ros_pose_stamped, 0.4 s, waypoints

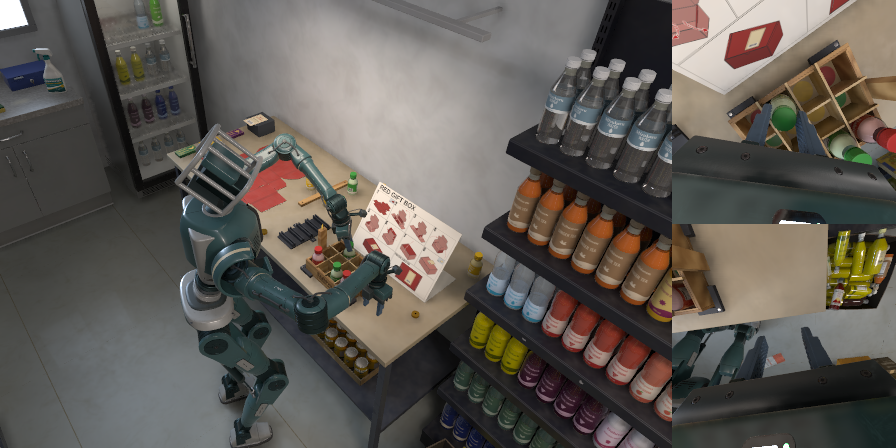R 440 -358 1023, 0 0 -100, 40 -92 0, 48. L 508 2 967, 25 -12 -96, -44 -90 -1, 34. Base. Camera -105 -1332 2331, 29 70 -65, 93 -36 3
right_pose: {position: {x: 0.4398, y: -0.3579, z: 1.0230}, orientation: {x: -0.979, y: -0.205, z: 0.000, w: 0.000}}
right_gripper: {position: 0.0476}
left_pose: {position: {x: 0.5082, y: 0.0020, z: 0.9665}, orientation: {x: 0.964, y: -0.225, z: 0.136, w: 0.029}}
left_gripper: {position: 0.0344}
base: {forward: 0.0000, left: 0.0000, turn_left: 0.000}

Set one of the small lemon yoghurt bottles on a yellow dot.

right_pose: {position: {x: 0.4400, y: -0.3579, z: 1.0229}, orientation: {x: -0.979, y: -0.205, z: 0.001, w: 0.000}}
left_pose: {position: {x: 0.5085, y: 0.0019, z: 0.9739}, orientation: {x: 0.964, y: -0.225, z: 0.136, w: 0.029}}
left_gripper: {position: 0.0423}
